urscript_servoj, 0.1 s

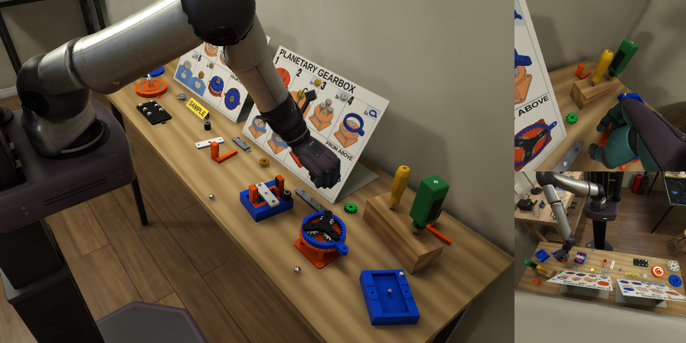R joints 49 62 41 105 64 -53 -36, 543 -212 115, 18 5 -98, 29 -96 0, 12, tips 15 28 125, 15 66 126, 6 44 74, -10 40 66, -21 39 60. Torso joints 855. Base. Camera -17 -722 762, 44 63 -64, 82 -58 0
servoj([0.8560, 1.0865, 0.7151, 1.8305, 1.1227, -0.9287, -0.6224])
rq_move(223)
set_thumb([0.015, 0.028, 0.125])
set_index([0.015, 0.066, 0.126])
set_middle([0.006, 0.044, 0.074])
set_ring([-0.010, 0.040, 0.066])
set_little([-0.021, 0.039, 0.060])
set_torso([0.855])
set_base([0.000, 0.000, 0.0000])

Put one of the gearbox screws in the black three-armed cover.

servoj([0.6849, 1.1672, 0.6886, 1.7608, 1.1741, -0.9861, -0.7447])
rq_move(234)
set_thumb([0.015, 0.031, 0.125])
set_index([0.015, 0.063, 0.126])
set_middle([0.006, 0.044, 0.073])
set_little([-0.021, 0.039, 0.059])
set_base([0.000, 0.000, 0.0001])
